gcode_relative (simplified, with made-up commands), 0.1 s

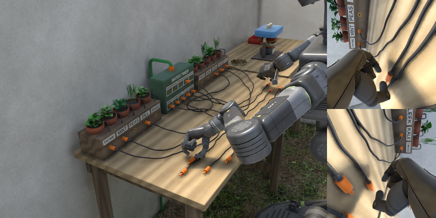R 368 -428 832, 0 -67 -74, 100 0 0, 12, tips 17 28 106, 17 66 108, 7 43 74, -10 40 66, -21 39 60. L 377 403 822, 0 67 -74, -100 1 0, 11, tips 17 -28 106, 17 -66 108, 6 -43 74, -10 -40 66, -22 -39 59. Base. Camera -141 1270 1524, 53 -73 -44, -83 -56 -6

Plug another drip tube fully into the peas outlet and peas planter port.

T1 G91 G1 X-0.3 Y-0.3 Z-3.8 A0.0 B0.0 C0.0 S11.5
T2 G91 G1 X4.5 Y0.0 Z-2.9 A0.0 B0.0 C0.0 S11.3
